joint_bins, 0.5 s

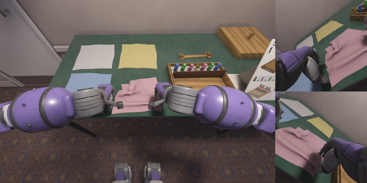R joints 67 47 -73 135 16 -88 75, 396 -101 841, 0 0 -100, 100 6 0, 35, tips 15 23 124, 21 73 126, 4 73 125, -13 74 122. L joints 68 51 -76 137 16 -91 83, 389 125 843, 0 0 -100, -100 -6 0, 54, tips 14 -12 125, 21 -81 126, 4 -81 126, -13 -82 122. Torso joints 429. Base. Head 0 58. Camera 156 0 1297, 53 0 -85, 0 -100 0

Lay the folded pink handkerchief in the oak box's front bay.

120 123 118 114 112 141 132 100 128 128 128 128 128 128 128 128 128 128 128 128 122 115 116 110 111 134 135 144 128 128 128 128 128 128 128 128 128 128 128 128 127 128 128 128 128 128
